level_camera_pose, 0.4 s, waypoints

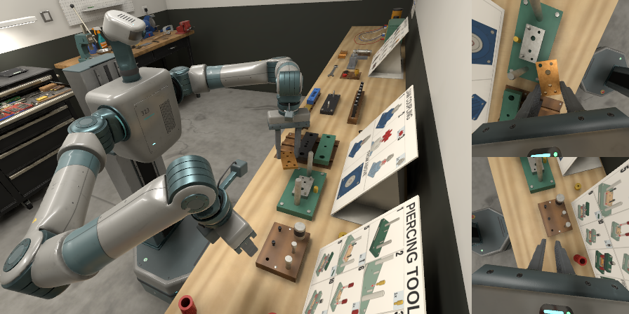R -24 501 342, 27 94 21, 62 0 -79, 23. L 131 548 734, 0 100 0, -100 0 0, 50. Base. Camera 629, -6 59 80, 100 10 0
R494625336527594521562500421023 L533637434500600500400500500050 B500500500

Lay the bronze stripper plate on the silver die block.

L529638421500600499407500537040
